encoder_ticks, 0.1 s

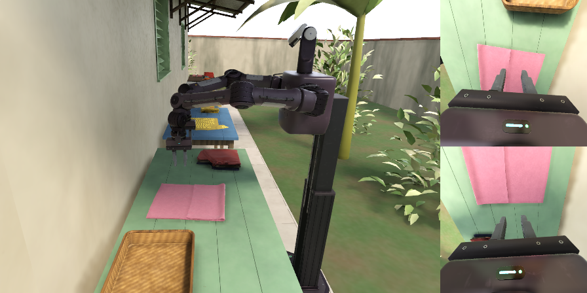R joints 96 11 -115 48 -77 22 37, 628 -155 1108, -3 0 -100, 100 0 -3, 32. L joints 97 11 -116 48 -77 22 37, 628 157 1109, -3 1 -100, 100 0 -3, 33. Torso joints 922. Base. Camera 493 1312 1625, -4 -94 -35, -100 3 3
3145,2178,736,2590,1167,2294,2465,32,3149,2178,730,2592,1167,2298,2472,33,922,0,0,2048

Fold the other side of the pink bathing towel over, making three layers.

3144,2176,735,2586,1166,2296,2463,32,3148,2175,728,2588,1167,2300,2470,33,922,1,0,2048
